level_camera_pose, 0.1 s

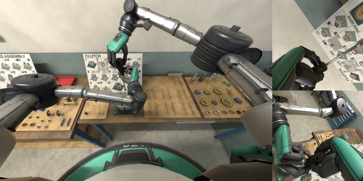R -79 278 392, 1 100 -1, -75 0 -66, 25, tips 15 27 124, 21 68 126, 4 66 126, -13 61 121, -28 62 109. L -76 324 386, -78 6 62, -62 0 -78, 21, tips 15 -30 124, 24 -65 125, 7 -66 125, -10 -42 56, -22 -42 51. Base. Head -3 51. Camera 595, 0 78 62, 100 0 0
R480569348501600499425500434025t500500500i500500500m500500500r500500500l500500500 L481581347422506562438500422021t500500500i500500500m500500500r500500500l500500500 B500500500 E500500

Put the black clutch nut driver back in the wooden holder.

R480569348501600500425500434029t500498500i499503500m500502500r500503500l500503500 L481581347422506562438500422006t502477492i498512496m499511495l501501501 E500499
